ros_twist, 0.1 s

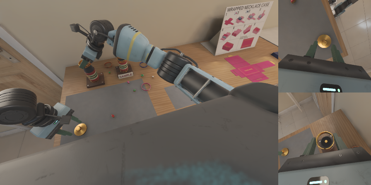R 624 146 999, 19 68 -70, 97 -25 1, 57. L 329 233 900, -9 -11 -99, -77 64 0, 46. Base. Camera 165 -20 1328, 50 -15 -85, -28 -96 0

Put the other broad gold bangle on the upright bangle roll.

right_twist: {linear: {x: 0.004, y: -0.007, z: -0.041}, angular: {x: 0.00, y: 0.00, z: 0.00}}
right_gripper: {position: 0.048}
left_twist: {linear: {x: -0.001, y: -0.005, z: -0.040}, angular: {x: 0.00, y: 0.00, z: 0.00}}
left_gripper: {position: 0.046}
cmd_vel: {linear: {x: 0.000, y: 0.000}, angular: {z: 0.00}}
